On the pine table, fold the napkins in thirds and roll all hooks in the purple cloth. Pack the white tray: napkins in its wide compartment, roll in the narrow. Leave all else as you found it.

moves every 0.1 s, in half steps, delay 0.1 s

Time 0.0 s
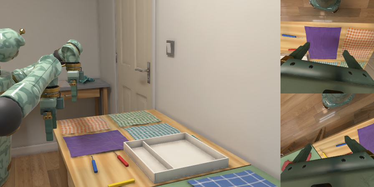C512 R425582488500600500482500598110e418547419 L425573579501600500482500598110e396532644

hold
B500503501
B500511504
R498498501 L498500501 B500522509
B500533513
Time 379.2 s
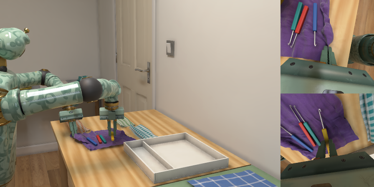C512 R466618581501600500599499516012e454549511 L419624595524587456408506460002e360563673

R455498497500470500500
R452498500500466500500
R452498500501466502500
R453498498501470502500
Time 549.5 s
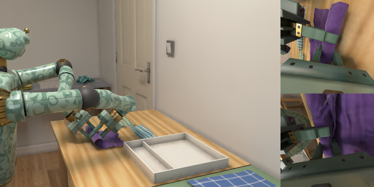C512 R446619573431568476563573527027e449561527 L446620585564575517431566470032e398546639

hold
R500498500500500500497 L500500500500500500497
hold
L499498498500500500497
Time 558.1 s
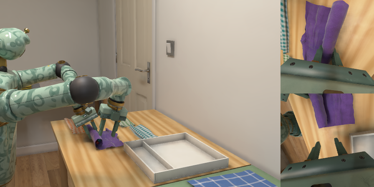C512 R465606547475597507590520539047e455543476 L445620585533594504413532462026e395549645

R501496479513500475500 L494500499486500534497
R499498483513500475500e485494448 L495500496486500534500
R499498488513500475500e485492458 L495498496486500534497
R495498494513500475500 L494498499486500534500
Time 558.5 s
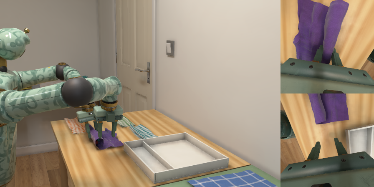C512 R465606544494598516592499540047e452542465 L444621585508599493408505460026e396552644

R492498499512500476500 L496498498484500532500
R491498502510500474500 L495498496484500532500
R489498506512500473500 L494498499486500534500
R486498508512500473500 L493498498487500533500
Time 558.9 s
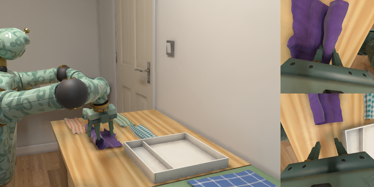C512 R463606544513596525590478538047e450542460 L443620584484597482410478462026e399555641

R487498510512500476500 L496498498486498531500
R485498514510500477500 L496498498486500531500
R482500516510500477500 L494498499488500530500
R480500520508500478500 L496498498489500529500
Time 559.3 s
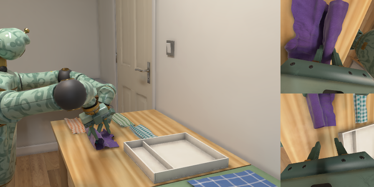C512 R460606547530590532584459536047e450542459 L442620584463589473418455465026e402558636

R477500526508500481500 L496498498488500530500
R473502534507502482500 L494498499488500530500
R469504542505502484500 L494496499489500529500
R466506547502502483500 L496496498490500526500
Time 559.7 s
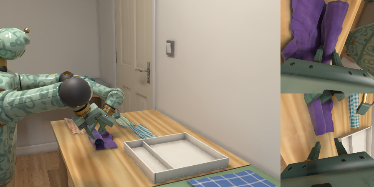C512 R455606554542584535578447533047e453541469 L442620584445576465430436469026e406562627

R462508549501502484500e515482595 L496496498492500519500
R464508551502502486500e507482601 L496498498494500512500
R462510552502504486500e504488603 L497498500
R464512551501504489500
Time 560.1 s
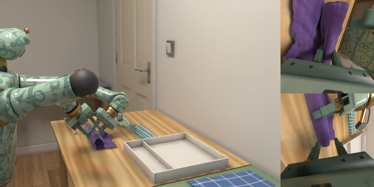C512 R448608565552578535572438531047e455538490 L441619584438569462437428473026e407565622

R469512544501502492500
R477510533501502494500
R487506515
R494502505499500498500
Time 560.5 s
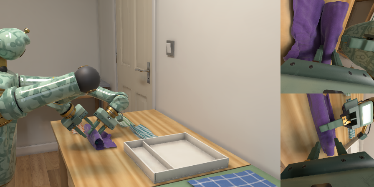C512 R443611572556575534570435529047e454539504 L441619584438569462437428472026e407565622

hold
hold
hold
hold
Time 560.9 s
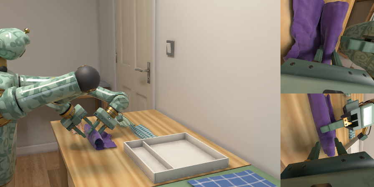C512 R443611572556575534570435530047e454539504 L441619584438569462437428472026e407565622

hold
hold
hold
L499498498498500501497
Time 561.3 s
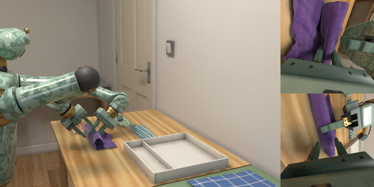C512 R443611572556575534570435530047e454539504 L441619584438569462437428472026e407565622

hold
hold
hold
hold
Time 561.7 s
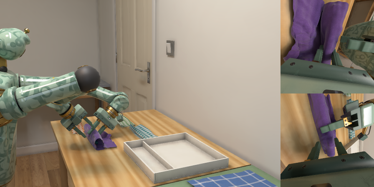C512 R443611572556575534570435530047e454539504 L441619583438568462437427473026e407565622

hold
L498498501500500500497
hold
hold
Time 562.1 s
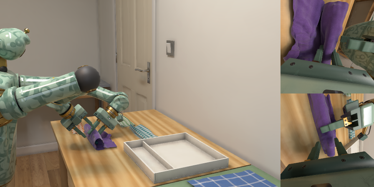C512 R443611572556575534570435530047e454539504 L441619584438568462437427473026e407565622

L499498498
hold
hold
L497500500501500502497
